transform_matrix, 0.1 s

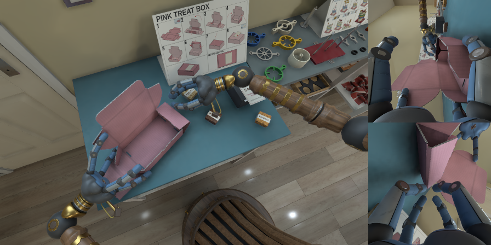R 676 -199 77, 53 77 -36, 52 4 85, 29, tips 0 -25 178, 24 0 178, 0 24 178, -24 0 178. L 618 91 102, 7 -100 5, -70 -9 -71, 195, tips 0 113 177, 110 0 179, 0 -110 178, -112 -3 177. Base. Camera 388 53 763, 26 -28 -93, -71 -71 2
right matrix: -0.670 0.521 0.529 0.676 0.637 0.038 0.770 -0.199 0.381 0.853 -0.358 0.077; gripper: 0.029; thumb: 0.000 -0.025 0.178; index: 0.024 0.000 0.178; middle: 0.000 0.024 0.178; ring: -0.024 0.000 0.178
left matrix: -0.707 -0.703 0.071 0.618 -0.014 -0.087 -0.996 0.091 0.707 -0.706 0.052 0.102; gripper: 0.195; thumb: 0.000 0.113 0.177; index: 0.110 0.000 0.179; middle: 0.000 -0.110 0.178; ring: -0.112 -0.003 0.177
base: 0.000 0.000 0.000

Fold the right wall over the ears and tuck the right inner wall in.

right matrix: -0.665 0.520 0.536 0.675 0.653 0.057 0.755 -0.184 0.362 0.852 -0.377 0.076; gripper: 0.032; thumb: 0.000 -0.026 0.178; index: 0.026 0.000 0.179; middle: 0.000 0.026 0.179; ring: -0.026 0.000 0.179
left matrix: -0.705 -0.705 0.071 0.618 -0.014 -0.086 -0.996 0.091 0.709 -0.704 0.051 0.102; thumb: 0.000 0.110 0.178; index: 0.109 0.000 0.179; middle: 0.000 -0.109 0.178; ring: -0.109 0.001 0.178
